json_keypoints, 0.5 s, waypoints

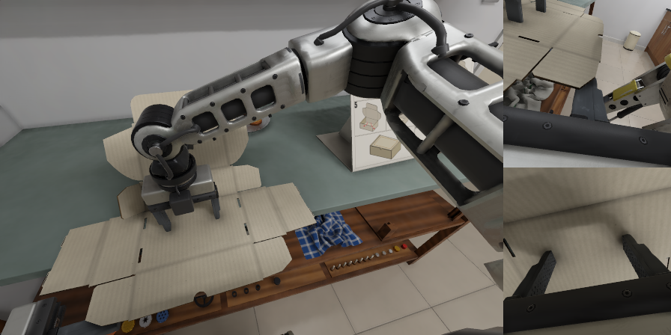R 373 48 15, 1 0 -100, 6 -100 0, 90. L 231 181 -18, 12 -97 -18, -99 -13 0, 0. Base. Camera 120 -19 364, 73 -17 -67, -23 -97 0
{"right": {"points": [372.1, 47.8, 134.8, 369.8, 102.8, 14.9, 376.7, -6.8, 14.8]}, "left": {"points": [216.0, 297.5, 3.8, 221.0, 179.2, -18.4, 240.8, 181.8, -18.4]}, "base": [0.0, 0.0, 0.000]}

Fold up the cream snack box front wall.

{"right": {"points": [371.9, 45.3, 125.0, 368.4, 100.5, 5.1, 375.2, -9.4, 4.9]}, "left": {"points": [228.0, 263.6, 53.8, 233.5, 145.4, 31.6, 253.3, 148.0, 31.6]}, "base": [-0.1, -0.3, 0.000]}
